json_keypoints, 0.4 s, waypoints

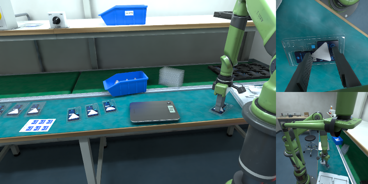R 207 -255 8, 0 0 -100, -1 100 0, 45. Camera 23 581 490, 57 -69 -45, -78 -63 -2
{"arm": {"points": [207.3, -255.3, 128.0, 207.4, -287.5, 7.9, 206.5, -222.6, 8.0]}}

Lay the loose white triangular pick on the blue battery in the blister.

{"arm": {"points": [206.6, -255.8, 141.7, 213.2, -304.1, 21.6, 199.1, -207.2, 21.8]}}
